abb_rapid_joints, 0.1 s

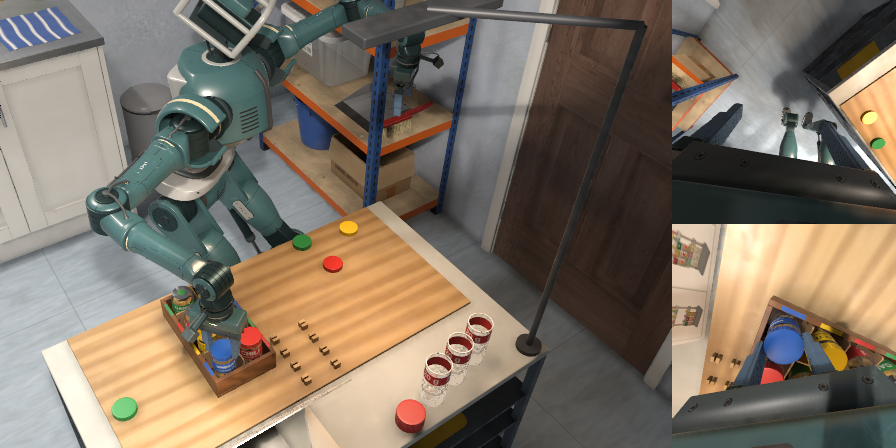R joints 87 97 -91 85 -89 86 -105, 318 -626 111, 1 0 -100, -100 -3 -1, 51. L joints 114 52 -99 98 -74 97 -134, 461 264 252, 0 0 -100, 0 -100 0, 110. Torso joints 331. Base. Camera 813 -1416 1292, -23 71 -67, 94 33 4
T_ROB_R: MoveAbsJ [87.3,97.4,-90.8,84.5,-89.2,86.2,-104.5], vmax, fine, tool0;
T_ROB_R: g_MoveTo 50.6;
T_ROB_L: MoveAbsJ [113.8,52.3,-99.4,97.9,-74.4,97.4,-134.4], vmax, fine, tool0;
T_ROB_L: g_MoveTo 110.0;
Set_torso [331.4];
Set_base [0.0,0.0,0.0];

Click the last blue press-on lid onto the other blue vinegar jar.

T_ROB_R: MoveAbsJ [86.2,97.1,-91.9,84.0,-88.8,84.1,-100.7], vmax, fine, tool0;
T_ROB_R: g_MoveTo 39.6;
T_ROB_L: MoveAbsJ [113.7,52.0,-99.4,97.7,-74.3,97.4,-134.3], vmax, fine, tool0;
